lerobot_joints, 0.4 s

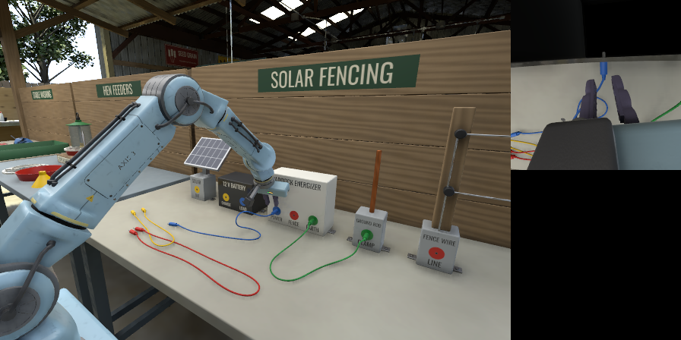R joints 8 42 3 85 1 33 -31, 722 -49 96, 43 7 -90, 16 -99 0, 21. Torso joints 499. Base. Camera 12 -487 427, 79 55 -25, 57 -82 0
{"j1.pos": 8.0, "j2.pos": 42.4, "j3.pos": 3.1, "j4.pos": 84.8, "j5.pos": 0.8, "j6.pos": 33.0, "j7.pos": -30.9, "grip.pos": 30, "t1.pos": 499.4, "forward.pos": 0.0, "left.pos": 0.0, "turn_left.pos": 0.0}

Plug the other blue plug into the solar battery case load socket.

{"j1.pos": 16.8, "j2.pos": 37.4, "j3.pos": 14.8, "j4.pos": 90.7, "j5.pos": -0.8, "j6.pos": 36.5, "j7.pos": -48.8, "grip.pos": 30, "t1.pos": 499.3, "forward.pos": 0.0, "left.pos": 0.1, "turn_left.pos": 0.0}
